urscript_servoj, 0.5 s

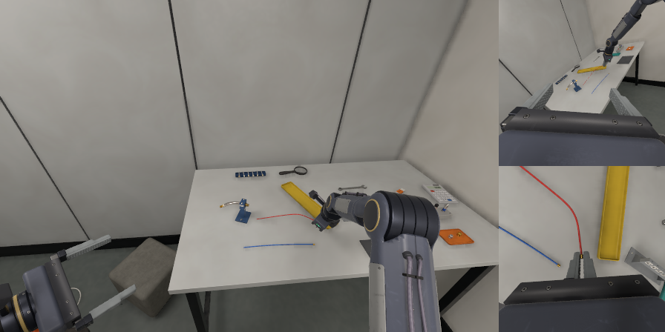R joints -2 52 -20 74 6 25 119, 677 -287 89, 47 3 -88, 63 -71 31, 6. L joints 54 -17 -6 132 65 85 24, 313 272 363, 74 -65 -19, -66 -63 -41, 110. Torso joints 530. Camera 62 0 764, 84 0 -54, 0 -100 0
servoj([-0.0322, 0.9085, -0.3438, 1.2941, 0.1062, 0.4326, 2.0779]) # right
rq_move(241) # right
servoj([0.9503, -0.3048, -0.0965, 2.3107, 1.1286, 1.4827, 0.4227]) # left
rq_move(0) # left
set_torso([0.530])

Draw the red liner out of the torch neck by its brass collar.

servoj([0.0236, 0.9622, -0.3124, 1.2921, 0.1196, 0.3706, 2.0376]) # right
rq_move(255) # right
